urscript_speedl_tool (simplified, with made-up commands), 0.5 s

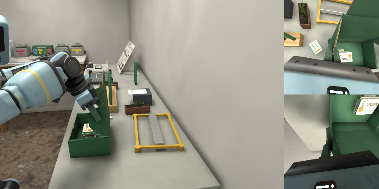R -164 353 686, 38 91 15, -39 1 92, 8. L -217 372 919, 63 78 -3, -6 1 -100, 2. Base. Camera 1307, 0 36 93, 100 0 0

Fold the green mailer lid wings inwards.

right: speedl(in_tool([0.035, 0.034, 0.008, 0.22, -0.37, 0.47]), a=5)
right: rq_move(234)
left: speedl(in_tool([-0.032, 0.033, 0.007, 0.33, 0.37, -0.39]), a=5)
left: rq_move(255)
set_base([0.000, 0.000, 0.000])
